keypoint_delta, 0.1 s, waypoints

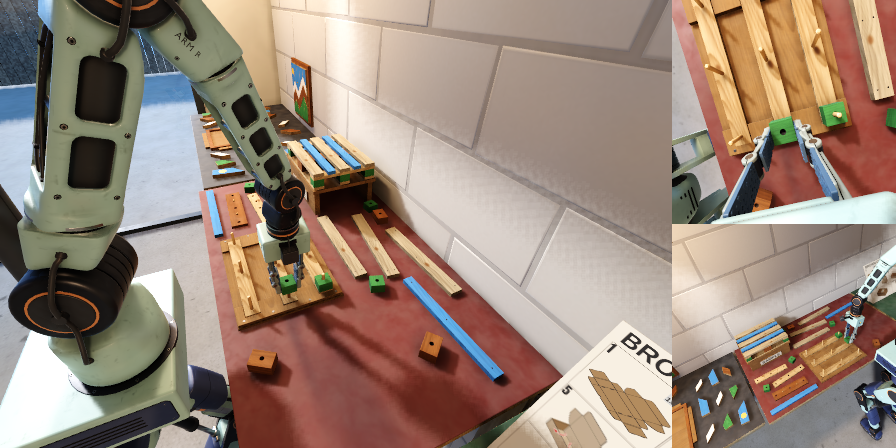R -120 556 538, -7 99 16, 92 0 38, 35. Base. Camera 630, -1 59 81, 100 1 0

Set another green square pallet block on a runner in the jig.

R500515499532499514469499489 B500500500
